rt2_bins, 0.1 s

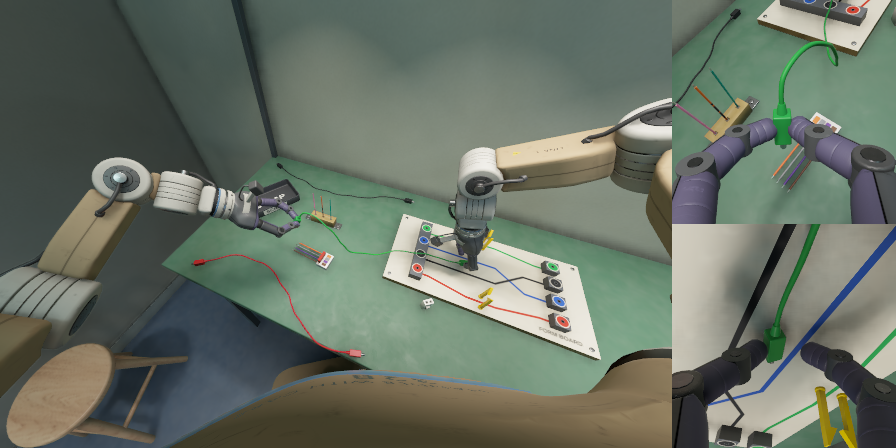R 348 -423 819, -5 -33 -94, 99 -15 0, 23, tips 0 -20 146, 0 20 147. L 461 30 944, 10 -80 -60, -99 -4 -12, 6, tips 0 11 146, 0 -12 145. Base. Camera 97 -14 1370, 61 -11 -78, -17 -99 0

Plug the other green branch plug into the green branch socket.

0 127 128 128 127 128 125 209 128 128 128 128 128 128 128 128 128 128 128 128 255 128 128 128 128 128 128 128 128 128
